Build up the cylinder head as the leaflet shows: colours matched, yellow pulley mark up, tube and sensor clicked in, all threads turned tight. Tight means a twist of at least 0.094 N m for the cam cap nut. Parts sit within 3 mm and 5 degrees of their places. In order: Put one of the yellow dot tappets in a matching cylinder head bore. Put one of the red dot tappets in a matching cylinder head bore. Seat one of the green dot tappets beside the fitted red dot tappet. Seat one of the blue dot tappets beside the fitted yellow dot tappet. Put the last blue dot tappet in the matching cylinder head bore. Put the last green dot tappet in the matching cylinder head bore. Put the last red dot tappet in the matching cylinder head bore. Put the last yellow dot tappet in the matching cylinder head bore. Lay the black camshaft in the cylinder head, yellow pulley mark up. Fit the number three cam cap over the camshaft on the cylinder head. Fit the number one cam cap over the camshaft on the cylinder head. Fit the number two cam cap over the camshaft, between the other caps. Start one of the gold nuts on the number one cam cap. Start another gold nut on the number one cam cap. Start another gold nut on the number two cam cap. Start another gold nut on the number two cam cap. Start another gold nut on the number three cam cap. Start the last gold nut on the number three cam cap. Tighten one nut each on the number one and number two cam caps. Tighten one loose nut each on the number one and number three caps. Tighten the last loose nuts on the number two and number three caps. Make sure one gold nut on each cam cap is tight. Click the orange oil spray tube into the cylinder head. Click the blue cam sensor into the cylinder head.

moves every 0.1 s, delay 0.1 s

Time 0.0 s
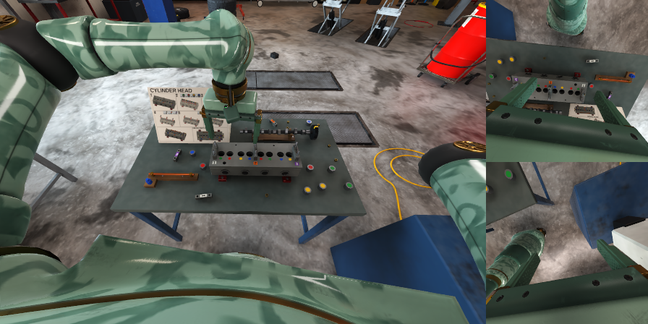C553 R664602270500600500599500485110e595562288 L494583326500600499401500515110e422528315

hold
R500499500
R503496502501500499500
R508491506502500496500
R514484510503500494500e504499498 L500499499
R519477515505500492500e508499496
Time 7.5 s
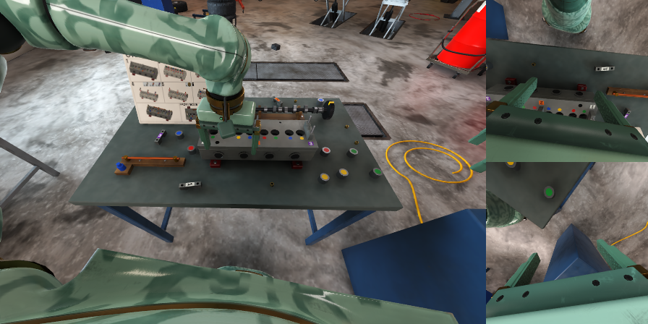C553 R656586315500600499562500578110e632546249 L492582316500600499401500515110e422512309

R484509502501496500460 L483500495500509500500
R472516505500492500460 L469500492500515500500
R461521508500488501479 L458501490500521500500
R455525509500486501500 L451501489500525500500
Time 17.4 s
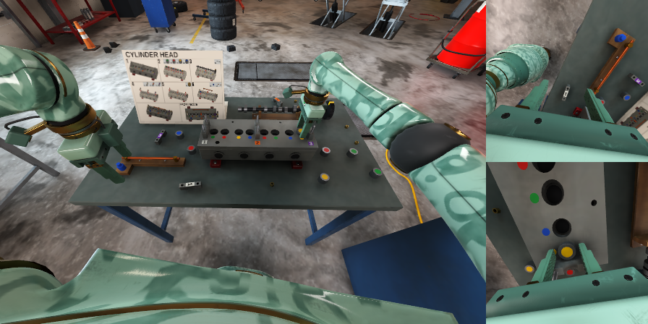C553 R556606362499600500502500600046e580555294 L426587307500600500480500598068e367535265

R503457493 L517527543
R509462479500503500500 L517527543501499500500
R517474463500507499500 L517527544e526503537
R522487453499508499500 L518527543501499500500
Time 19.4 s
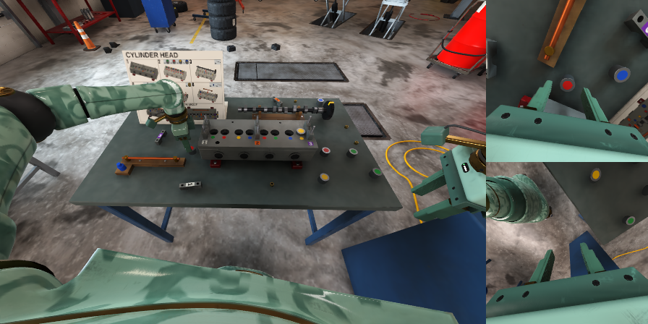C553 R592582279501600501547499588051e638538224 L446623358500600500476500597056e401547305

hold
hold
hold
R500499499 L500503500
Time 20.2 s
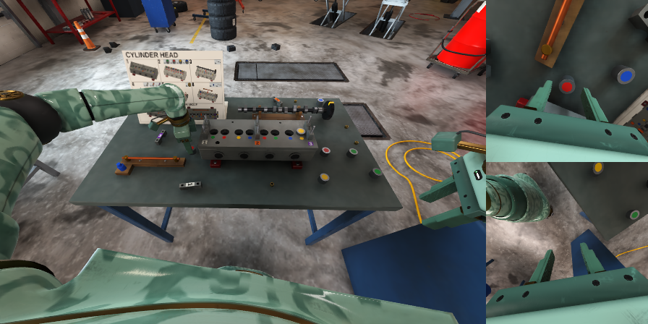C553 R593582277501600500548499588051e638538221 L447627358500600500476500597056e402549305

L500509501
L500505500500500500500
hold
hold
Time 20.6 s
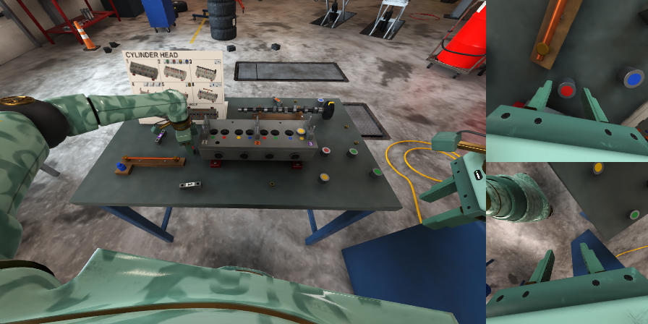C553 R593582277501600500548499588051e638538221 L447631358501600500476500597056e403551305

L500499499500500500460
L500499499500500500460
L500499500500500500460
L500499500500500500490
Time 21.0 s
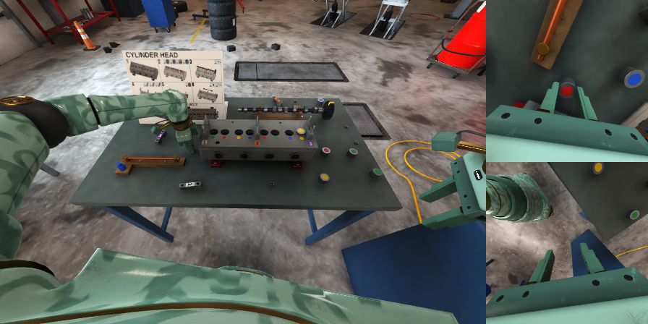C553 R593582277501600500548499588051e638538221 L447631358501600500476500597032e403551305

L500498500500500500490
L500491500500500500490
L500481500
L502465500e495479500
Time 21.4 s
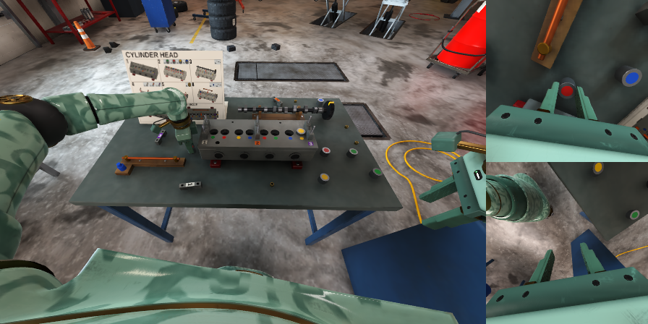C553 R593582276501600500548500588051e638538221 L447628358500600500476500597031e403551305

L505452499500501500500
L509445500500502500500
L513444501499503500500
L516445502499503500500
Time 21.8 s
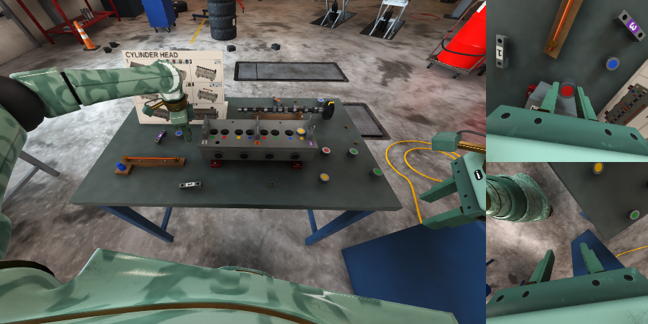C553 R593582277501600500548499588051e638538221 L450609359501600500478500597031e401541305

R500500500 L520447502500504500500
L529457502500506500500
L541470503500509500500
L549491505500510500500
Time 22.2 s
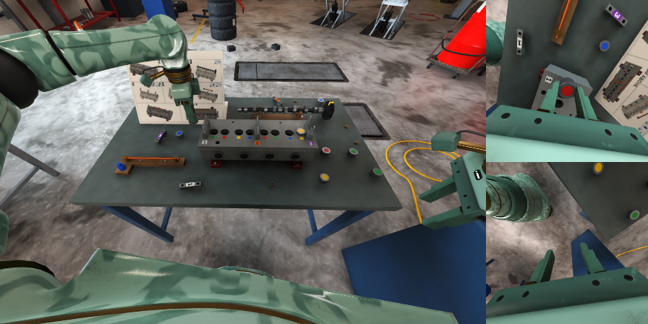C553 R593582277501600500548499588051e638538221 L458591359501600500483500599031e406531308

L550510505500510500500
L542526504500509500500e537512512
L532533503501507500500e527517507
L519529501501504499500
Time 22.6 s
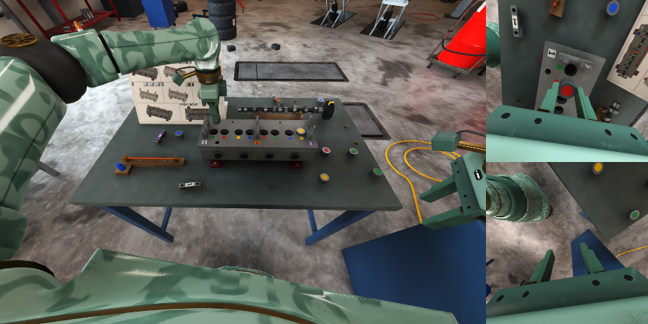C553 R593582276501600500548500588051e638538221 L478594361500600499499501600031e423532313

L510520500
L504510500500501500500
hold
hold
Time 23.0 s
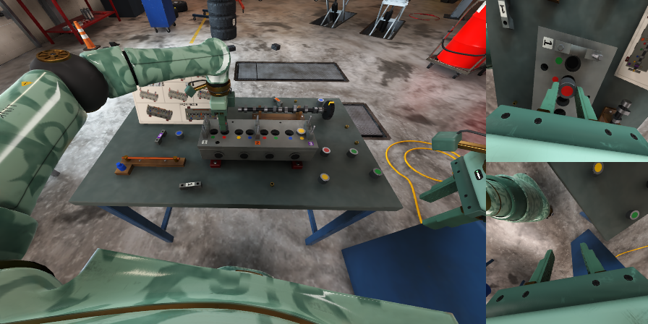C553 R593582277501600500548499588051e638538221 L483602362500600499502501600031e428538315

hold
hold
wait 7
L499499499
hold
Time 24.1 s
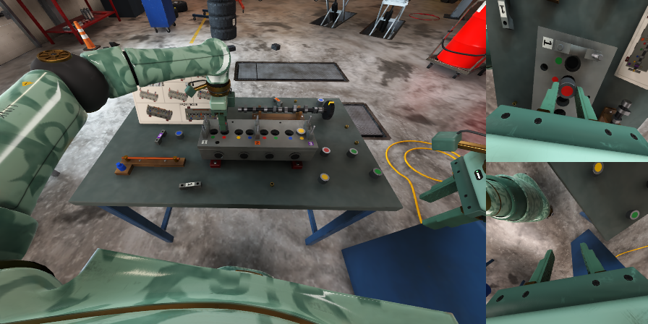C553 R593582276501600500548499588051e638538221 L483602362500600499502501600031e428538315

hold
L500499500
hold
L501502500
L501506501
L500509501
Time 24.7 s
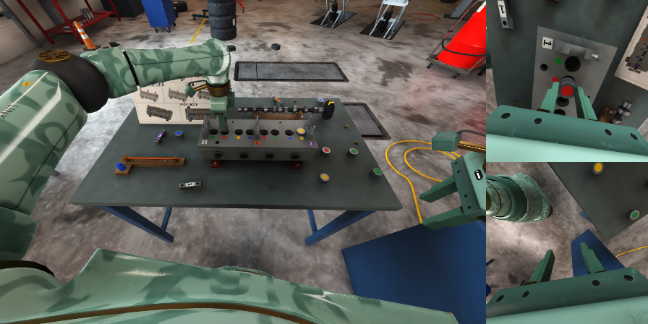C553 R593582277501600500548499588051e638538221 L483602362500600499502501600031e428538315

L500510500
L500509500
L500509500
L500509500501500500500
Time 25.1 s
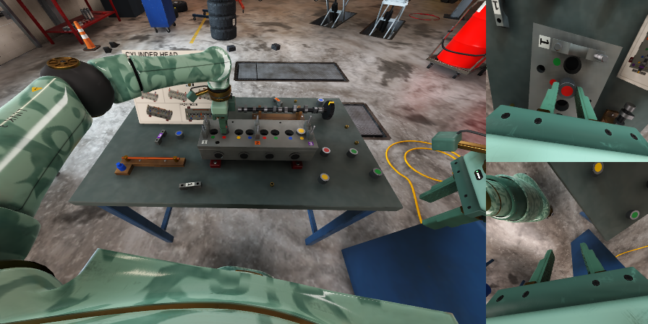C553 R593582277501600500548499588051e638538221 L483606362500600499502501600031e429540315

L499508499
L499503499
hold
hold
R503504505500498500505 L499500500500500500514
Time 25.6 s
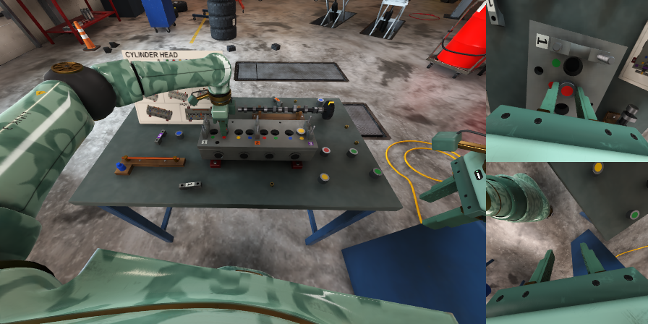C553 R593582276501600500548499588051e638538221 L483609362501600500502500600031e429542315

R508509513500496500500 L499498500
R515517525500494500500 L499492499
R520524534500492500500 L498484497
R524528538501490500500 L490474489500499500500
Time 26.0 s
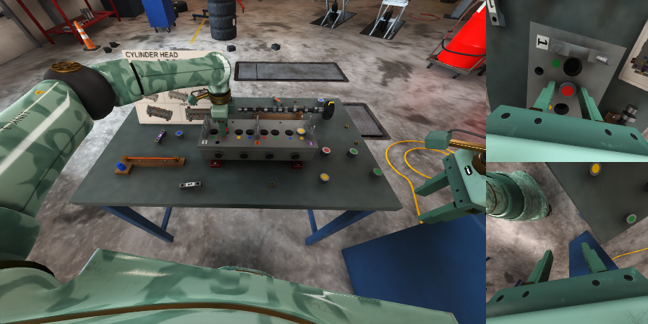C553 R597586282501600500544500590056e638539224 L483608362501600500502500600045e428541315

R525529540501490500500 L481467481499498500500
R524528540501490500500 L473467473499498500500
R524528540501490500500 L469472468499497500500
R525529541502489500500 L466480463500496500500
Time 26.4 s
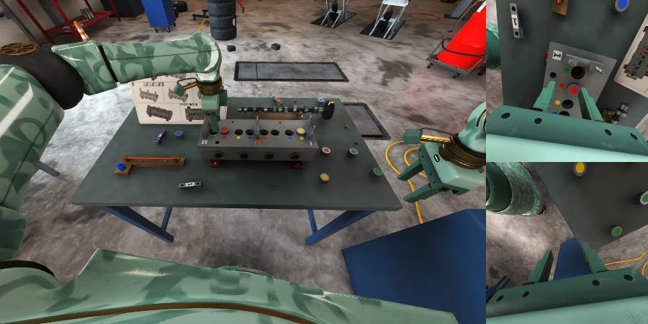C553 R607598298500600499531501595056e637544233 L476596355501600500500500600045e417534312

R525528541502489499500 L465487462499496500505e457485478
R525529541501489499500 L463491461499496500500e456490474
R524528541501490499500 L462493461499496500500e459493472
R523526538502491500500 L462494460499496500500
